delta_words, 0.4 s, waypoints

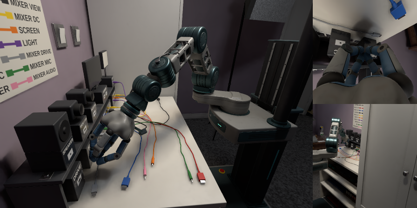R -181 344 382, -58 72 -37, -5 -49 -87, 4, tips 0 -16 158, 16 0 158, 0 7 157, -8 0 158. Base. Camera 430, 0 40 92, 100 -1 0

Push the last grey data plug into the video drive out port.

R left 5 down 14 near 23 tipnear 1 ccw 3 tipleft 1 close 4t500500500i499500500m500455453r549500450 B500500500
